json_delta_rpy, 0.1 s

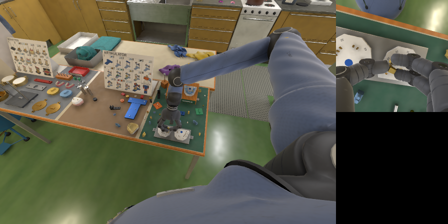R 540 -182 49, -15 18 -97, 41 91 11, 5, tips 0 -17 159, 15 7 159, -15 15 160. Base. Head -20 52. Camera 127 -32 803, 58 -21 -79, -34 -94 0

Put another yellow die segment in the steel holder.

{"arm": {"position": {"x": 0.6, "y": -0.7, "z": -3.4}, "grip": 0.00}}
